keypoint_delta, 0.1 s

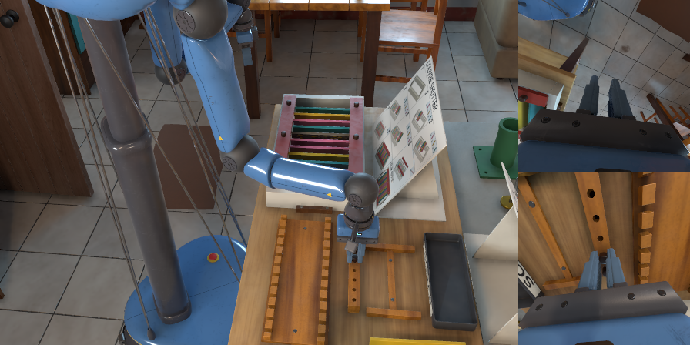R 178 1069 883, 0 100 0, -99 0 13, 14. L -94 971 1688, 5 100 5, -12 -4 99, 20. Base. Camera 1118, -4 66 75, 100 6 0

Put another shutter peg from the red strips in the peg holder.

R500502500486499502514499498 L500500500 B500500500
